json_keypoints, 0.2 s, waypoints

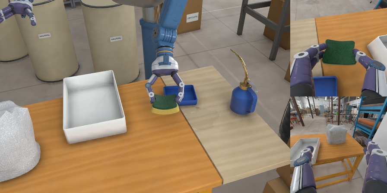R 630 -234 1125, 84 51 -18, 53 -84 9, 126, tips 0 -75 146, 12 74 147, -12 74 147. L 612 405 947, 69 35 -63, 45 -89 0, 67, tips 0 44 145, 12 -38 147, -12 -42 147. Camera 1258 711 1537, -67 -40 -63, -48 88 -5
{"right": {"points": [528.8, -294.9, 1146.1, 591.2, -172.2, 1118.0, 668.5, -295.6, 1131.1], "thumb": [0.0, -74.9, 145.6], "index": [11.5, 73.7, 146.7], "middle": [-11.5, 73.7, 146.7]}, "left": {"points": [528.2, 363.8, 1022.8, 631.0, 366.6, 947.2, 592.2, 444.4, 947.3], "thumb": [0.0, 44.1, 145.4], "index": [11.5, -37.6, 147.1], "middle": [-11.5, -42.4, 146.9]}}

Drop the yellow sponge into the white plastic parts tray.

{"right": {"points": [528.4, -294.6, 1146.0, 590.5, -171.7, 1117.9, 668.0, -294.9, 1130.9], "index": [11.5, 73.6, 146.8], "middle": [-11.5, 73.6, 146.8]}, "left": {"points": [551.2, 326.5, 1038.7, 650.2, 333.7, 962.2, 619.3, 398.6, 962.2], "thumb": [0.0, 39.2, 144.9], "index": [11.5, -35.0, 146.9], "middle": [-11.5, -36.5, 146.8]}}
